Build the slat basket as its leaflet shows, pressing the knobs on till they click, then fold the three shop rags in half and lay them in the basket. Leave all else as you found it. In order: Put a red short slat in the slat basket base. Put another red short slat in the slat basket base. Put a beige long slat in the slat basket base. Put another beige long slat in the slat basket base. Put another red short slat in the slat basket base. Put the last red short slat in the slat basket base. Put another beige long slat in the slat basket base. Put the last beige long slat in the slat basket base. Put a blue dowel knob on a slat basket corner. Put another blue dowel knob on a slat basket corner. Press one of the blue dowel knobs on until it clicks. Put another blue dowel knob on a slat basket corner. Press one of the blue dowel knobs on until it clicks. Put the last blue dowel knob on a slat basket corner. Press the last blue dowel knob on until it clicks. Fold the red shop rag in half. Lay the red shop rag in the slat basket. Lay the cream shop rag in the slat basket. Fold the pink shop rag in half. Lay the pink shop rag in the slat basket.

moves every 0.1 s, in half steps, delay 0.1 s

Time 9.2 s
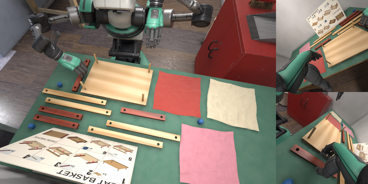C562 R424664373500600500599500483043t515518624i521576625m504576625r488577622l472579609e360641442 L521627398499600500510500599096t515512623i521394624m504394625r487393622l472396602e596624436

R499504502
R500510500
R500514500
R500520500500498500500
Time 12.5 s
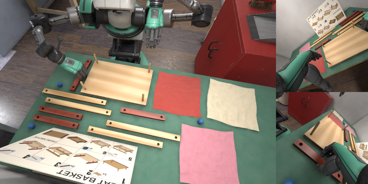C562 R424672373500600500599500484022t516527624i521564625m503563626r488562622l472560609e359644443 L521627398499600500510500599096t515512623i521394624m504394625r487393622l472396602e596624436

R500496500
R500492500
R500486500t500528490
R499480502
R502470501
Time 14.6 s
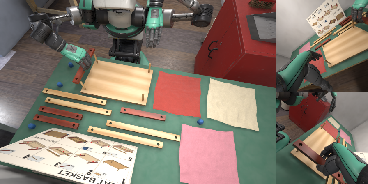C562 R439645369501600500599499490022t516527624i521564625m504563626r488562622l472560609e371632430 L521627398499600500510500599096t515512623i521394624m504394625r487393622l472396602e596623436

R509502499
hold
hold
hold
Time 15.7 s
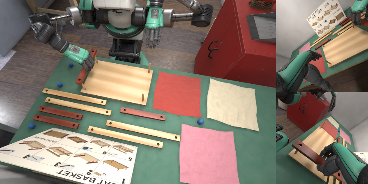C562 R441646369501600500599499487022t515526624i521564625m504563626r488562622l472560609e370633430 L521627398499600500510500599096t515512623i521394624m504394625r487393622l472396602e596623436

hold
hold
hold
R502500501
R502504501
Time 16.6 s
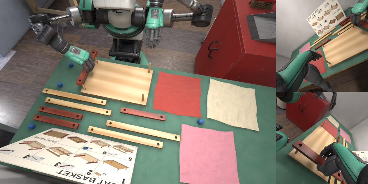C562 R441649369501600500599499486022t515526624i521564625m504563626r488562622l472560609e370634430 L521627398499600500510500599096t515512623i521394624m504394625r487393622l472396602e596623436

R500512500
R500512500
R499510502
R499506502t500528490m501489495
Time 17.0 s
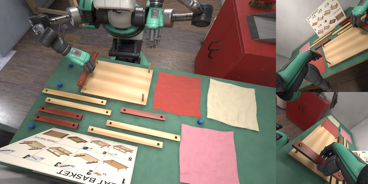C562 R441652369501600500599499486022t515526624i521564625m504563626r488562622l472560609e369635431 L521627398499600500510500599096t515512623i521394624m504394625r487393622l472396602e596623436

hold
hold
R500500500
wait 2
R499502502
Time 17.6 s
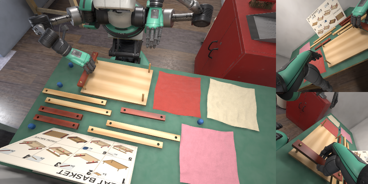C562 R441652369501600500599499486022t515527624i521564625m504563626r488562622l472560609e369635431 L521627398499600500510500599096t515512623i521394624m504394625r487393622l472396602e596623436

R499508502
R500516500
R500524500
R499528502
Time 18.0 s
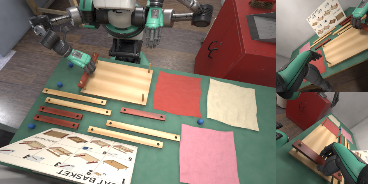C562 R441655369501600500599499486022t515526624i521564625m504563626r488562622l472560609e368636431 L521627398499600500510500599096t515512623i521394624m504394625r487393622l472396602e596623436

R499528502
R500528500e494504506
R502530501
R499528502
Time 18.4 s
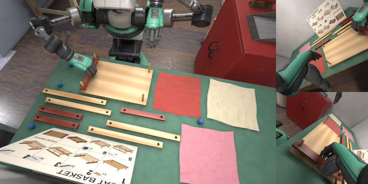C562 R441661369501600500599499486022t515526624i521564625m504563626r488562622l472560609e367638432 L521627398499600500510500599096t515512623i521394624m504394625r487393622l472396602e596623436

R499524502
R499518502
R502514501
hold
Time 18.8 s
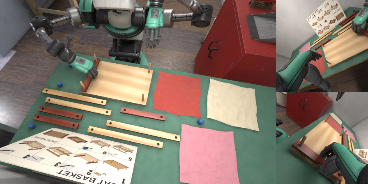C562 R441666369501600500599499486022t515526624i521564625m504563626r488562622l472560609e366640433 L521627398499600500510500599096t515512623i521394624m504394625r487393622l472396602e596624436

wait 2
Rt500515496i499493498m500494498r500498499
Rt500501500i500500501m500499500r500499500
Rt500499500i500501500m500501500r500501500l500501500
Rt500499500i500502500m500502500r500502500l500502500
Rt500499499i500502499m500502499r500503500l500503500
Rt500498500i500503500m500503500r500503500l500504500
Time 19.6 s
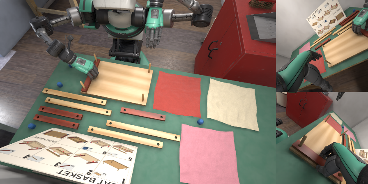C562 R441666369501600500599499486027t515524625i521566625m504565626r488564622l472562609e366640433 L521627398499600500510500599096t515512623i521394624m504394625r487393622l472396602e596624436

Rt500493500i500508500m500509500r500510500l500511500
Rt500493500i500509500m500511500r500511500l500515500
Rt500495500
Rm500503500
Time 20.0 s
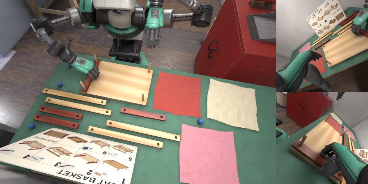C562 R441667369501600500599499486042t515518624i521574625m504575626r488575622l472575609e366640433 L521627398499600500510500599096t515512623i521394624m504394625r487393622l472396602e596624436

Rl501502500
Rt500501500
Rt500501500
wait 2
R499494502 L500500494t500496501i500502501m500501500r500503500l500502501
R499488502 L498500485t500484504i500508503m500505501r500506500l500504502
R500476500 L497502474500502500500t500496501i500504501m500505500r500504500l500503502
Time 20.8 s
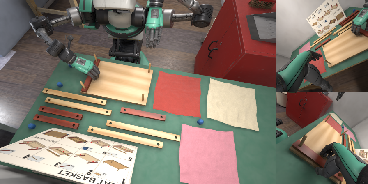C562 R441666369501600500599499486044t515517624i521576625m504576626r488577622l473579609e366640433 L521627397499600500510500599096t515511623i521395624m504394625r487394622l472396603e596624436

R500466500 L497504463t500497500i500504500m500504500r500505500
R500456500 L495506448500504500500i500499499m500504500r500504500
R500450500 L493506439500504500500m500504500r500505500l500503501
R500446500e510472495 L495506436500504500500i500496498m500504500r500504500l500503502
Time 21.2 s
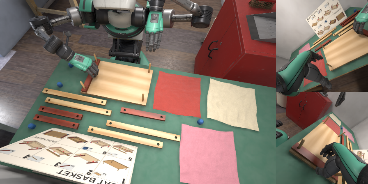C562 R441660369501600500599499486044t515517624i521576625m504576626r488577622l473579609e367638432 L520628390499600500512500599088t515505625i521404627m504400626r488401622l472399604e595624433

R500444500 L495506434498504499500t500497499i500499498m500504499r500505500l500504502
R499446498500502500500 L495506434498504499500t500499499i500500499m500505500r500504500l500505502
R499450496500506500500 L493506433498504499500t500497500i500493498m500505500r500505500l501507503
R496460493500510500500 L493506433498504501500t500496500m500505501r500504500l500502501
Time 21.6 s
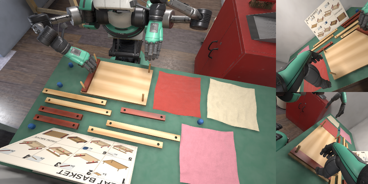C562 R441648369501600500599499486044t515517624i521576625m504576626r488577622l473579609e370633431 L519629376500600500515500599082t515501625i521405626m504405625r488406622l472404607e592624428

R493468489499516502500 L493506433499504502500i500494499m500505500r500505500l500504501
R490480484500524500500 L495506434500504500500t500496500m500505500r500504500l500503501
R486488477500530500500 L493506433498506499500t500496500m500505500r500505500l500504501
R483496474500534500500 L493506435t500496500m500505500r500504500l500505501e481498480
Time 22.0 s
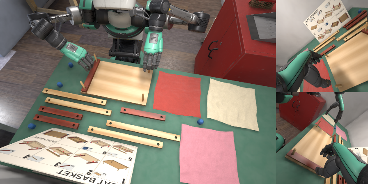C562 R440642367501600500597499475044t515517624i521576625m504576626r488577622l473579609e371630430 L518631361500600500518500598078t515497625i521396625m504412625r488412622l472410609e588625422

R485498474498534501500 L493506433498504501500t500494500m500505500r500505500l500506500e477494478
R484498476498536501500 L493506435498504499500t500496500m500505500r500505500l500505500
R485496474500536500500t500501500m500499500r500499500l500499500 L495506434500504500500t500494500m500505500r500505500l500504500
R485498474500536500500i500499500 L495506434500504500500t500499500m500502500r500501500
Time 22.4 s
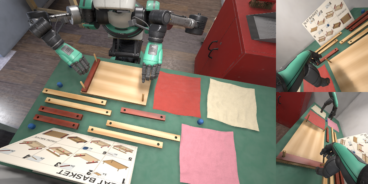C562 R437641361501600499587499452044t515517624i521576625m504576626r488577622l473579609e369629432 L517632347500600500522500598070t515492625i521396625m504418626r488418622l472417609e583624417

R485498474500536500500e499486510 L493506433498504501500t500487499i500508502m500504499r500494500l500494500
R485498474500536500500 L493506435498504501500t499500500i500502501m500503500r500502500l500501500
R485496474499534502500t500501500 L495506436498504499500t500497500i500505500m500504500r500505500l500503500
R485498474498534501500 L495512436t500498500i500508499r500505500l500503500e461494476
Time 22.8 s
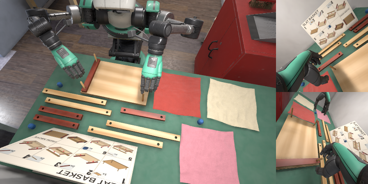C562 R433641356501600500572499430042t515518624i521575625m504575626r488576622l473578609e369627433 L515634333499600500524500597057t515484624i521401626m504422625r488417622l472415610e576624411

R485498474498536501500 L494516438498502499500t500497500i500510499r500504500l500503500
R484498476500536500500 L494522444t500497500i500510500l500503500
R485498474500536500500 L494530450i500511500
R483498474500536500500 L496538459i500512500
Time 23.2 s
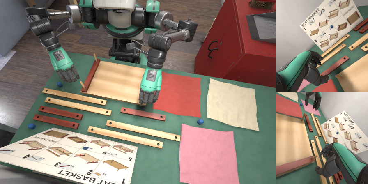C562 R430640350501600499552499415041t515519624i521575625m504575626r488576622l473578609e370625433 L514637320500600500526500596050t515483625i521411625m504424625r488424622l472421610e567624406

R485496474499534502500 L497542470i500507500m500501500
R487496475499534502500 L498544480t501478495i500507499m500506498
R485496474499536502500m500499500r500499500l500499500 L499546489t500499500i500502500m499500500
R483498474500536500500i500499500e514484494 L501548496500502500500t500504500i500502500m500498500
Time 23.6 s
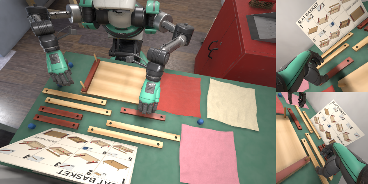C562 R427640345501600500529499404041t515519624i521575625m504575626r488576622l473578609e372623432 L514646313500600500526500597038t515478624i521423625m504426625r488424622l472422610e564628403

R484498476498536501500e516482495 L500550500e515516505
R486500477498534501500e517484491 L499550502
R488502478499532502500 L499546502
R487504481500526500500 L500542500
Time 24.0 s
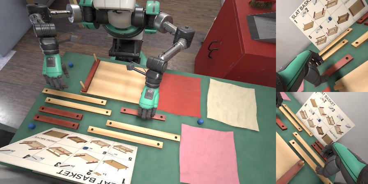C562 R424640339501600499503499400041t515519624i521574625m504574626r488575622l473577609e376620430 L514656312500600500527500596042t515481624i521424625m504424625r488424622l472422610e567632403

R491506487500520500500 L502534501
R494508492500512500500 L501524502
R497508495500506500500 L499512502
L500506500
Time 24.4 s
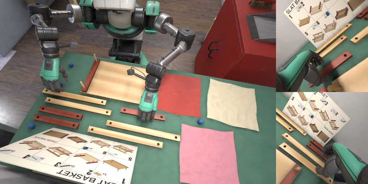C562 R422641336501600500488500401040t515519624i521574625m504574626r488575622l473577609e378619428 L514664312500600500527500596042t515481624i521425625m504424625r488424622l472422610e569635403

hold
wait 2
L499498502
hold
hold
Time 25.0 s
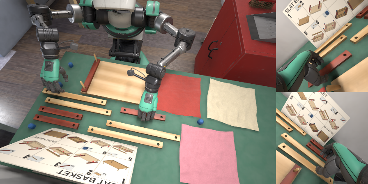C562 R422642336501600500487500401040t515519624i521574625m504574626r488575622l473577609e378619428 L514665313500600500527500596042t515481624i521425625m504424625r488424622l472422610e569635403

R501498502
hold
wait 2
L500502500
L500504500
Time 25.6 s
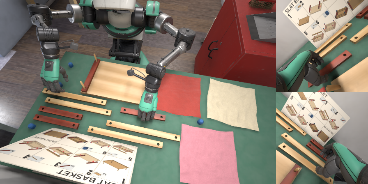C562 R422642336501600500487500401040t515519624i521574625m504574626r488575622l473577609e378619428 L514665312500600500527500596042t515481624i521425625m504424625r488424622l472422610e569635403

L500510500
L498514499
L498520499
L498520499
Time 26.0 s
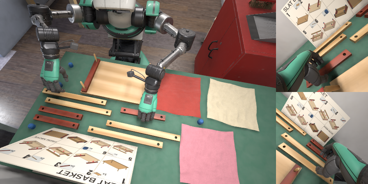C562 R422642336501600500487500401040t515519624i521574625m504574626r488575622l473577609e378619428 L513667312500600500527500596042t515481624i521425625m504424625r488424622l472422610e570636403

L499520498
L498518499
L498512499499498502500
L500506500
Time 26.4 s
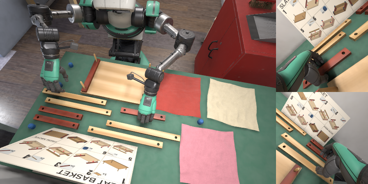C562 R422642336501600500487500401040t515519624i521574625m504574626r488575622l473577609e378619428 L513672312500600500527500596042t515481624i521425625m504424625r488424622l472422610e570638403

L500502500500500500500
hold
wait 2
Lt500496500i500505500m500504500r500505500l500503500
hold
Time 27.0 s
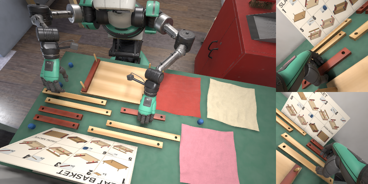C562 R422642336501600500487500401040t515519624i521574625m504574626r488575622l473577609e378619428 L513672312500600500526500596042t515481624i521425625m504424625r488424622l472422610e570639403

Lt500496500i500505500m500504500r500505500l500503500
Lt500497500i500505500m500504500r500505500l500504500
Lt500497500i500505500m500504500r500505500
Lt500497500i500505500m500504500r500505500l500504500
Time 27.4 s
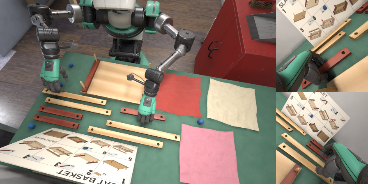C562 R422642336501600500487500401040t515519624i521574625m504574626r488575622l473577609e378619428 L513672312500600500526500596032t515477624i521431625m504429625r488430622l472426610e570639403

Lt500497500i500505500m500504500r500505500l500505500
Lt500497500i500501500m500504500r500505500l501505500
Lt500501500m500504500r500505500l501506500
Lm500504500r500501500l500506500
